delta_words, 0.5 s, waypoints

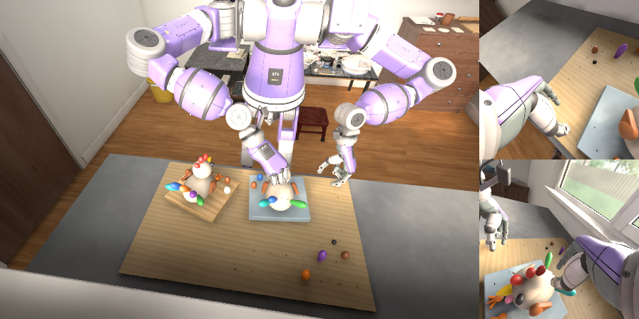R 113 562 467, 20 98 4, 61 -9 -79, 10, tips 15 29 125, 15 64 125, 7 44 74, -10 41 66. L 303 645 543, -49 87 5, -73 -44 53, 29, tips 15 -17 125, 15 -77 126, 6 -44 74, -10 -40 66. Base. Camera 728, 0 72 70, 100 0 0

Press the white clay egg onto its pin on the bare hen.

R right 0 open 1t501500500i500500500m500500500r500500500 L right 39 down 5 away 13 tipnear 6 cw 15 tipright 19 close 1t500500500i500501500m500500500r500500500 B500500500
